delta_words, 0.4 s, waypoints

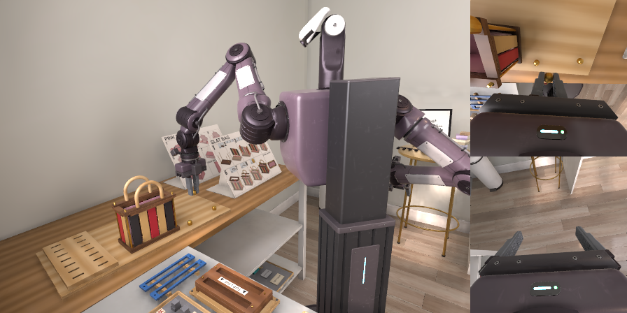R 711 548 1197, 48 73 49, 71 0 -70, 110. L -183 409 982, 0 100 1, 70 0 72, 17. Base. Camera 542, -2 27 96, 100 6 0

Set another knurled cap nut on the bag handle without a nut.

R right 0 L left 29 up 84 near 31 ccw 26 close 17 B500500500
